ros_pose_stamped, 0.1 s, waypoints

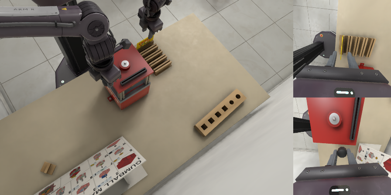R 454 -93 1063, 0 0 -100, 100 8 0, 30. L 319 218 932, -8 0 -100, 100 -5 -8, 34. Base. Camera 767 -237 1783, -23 27 -93, 64 77 7
right_pose: {position: {x: 0.4541, y: -0.0933, z: 1.0630}, orientation: {x: 0.676, y: 0.737, z: -0.003, w: 0.001}}
right_gripper: {position: 0.0301}
left_pose: {position: {x: 0.3187, y: 0.2175, z: 0.9324}, orientation: {x: -0.725, y: -0.688, z: 0.028, w: 0.027}}
left_gripper: {position: 0.0344}
base: {forward: 0.0000, left: 0.0000, turn_left: 0.000}

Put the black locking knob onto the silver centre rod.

right_pose: {position: {x: 0.4378, y: -0.0081, z: 1.1031}, orientation: {x: 0.539, y: 0.842, z: -0.004, w: 0.002}}
right_gripper: {position: 0.0000}
left_pose: {position: {x: 0.3185, y: 0.2173, z: 0.9324}, orientation: {x: -0.725, y: -0.688, z: 0.028, w: 0.028}}
base: {forward: 0.0001, left: -0.0001, turn_left: 0.000}
